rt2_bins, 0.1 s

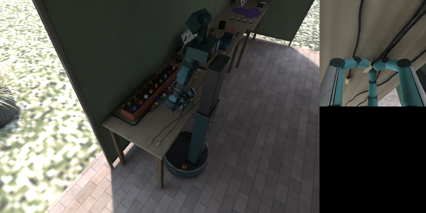R 144 -45 831, 1 10 -99, -100 10 0, 11, tips 0 -18 137, 9 5 135, -12 7 136. Base. Camera -360 1073 2154, 38 -57 -73, -84 -55 -1

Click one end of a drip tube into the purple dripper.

0 128 128 127 128 128 128 255 128 124 130 131 130 131 124 129 131 128 128 128
